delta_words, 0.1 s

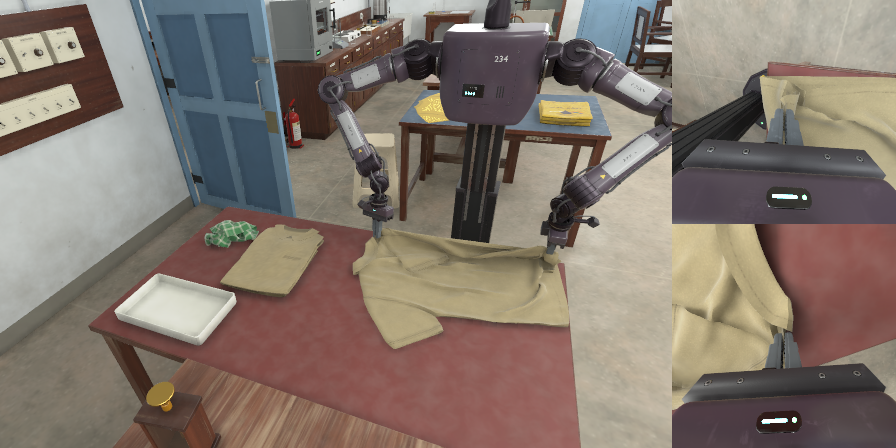R 95 884 1253, -7 98 -16, -74 6 67, 3. L 650 844 1052, 9 97 22, -37 24 -90, 3. Base. Camera 932, -4 55 83, 100 7 0

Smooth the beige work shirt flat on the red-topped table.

R right 0 tipaway 0 close 3 L left 4 down 12 near 12 tipaway 3 tipright 1 close 3 B500500500
